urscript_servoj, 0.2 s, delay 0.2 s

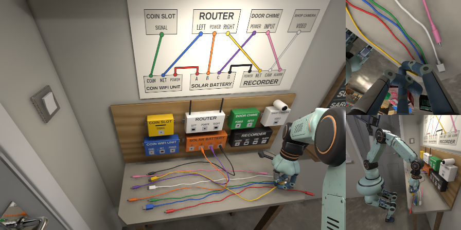R joints 34 34 89 2 59 43, 391 -296 807, -19 4 -98, 20 -98 -8, 11, tips 0 27 100, 6 1 144, -6 1 144. Torso joints 159. Base. Head -8 34. Camera 69 198 1428, 82 -11 -56, -13 -99 0
servoj([0.5889, 0.5854, 1.5450, 0.0430, 1.0320, 0.7448])
rq_move(236)
set_thumb([0.000, 0.027, 0.100])
set_index([0.006, 0.001, 0.144])
set_middle([-0.006, 0.001, 0.144])
set_torso([0.159])
set_base([0.000, 0.000, 0.0000])
set_head([-0.1318, 0.5947])

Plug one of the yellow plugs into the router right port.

servoj([0.5617, 0.6569, 1.4357, -0.0563, 1.1970, 0.9146])
rq_move(221)
set_thumb([0.000, 0.028, 0.100])
set_index([-0.012, -0.001, 0.133])
set_middle([0.013, 0.000, 0.132])
set_head([-0.1308, 0.5968])
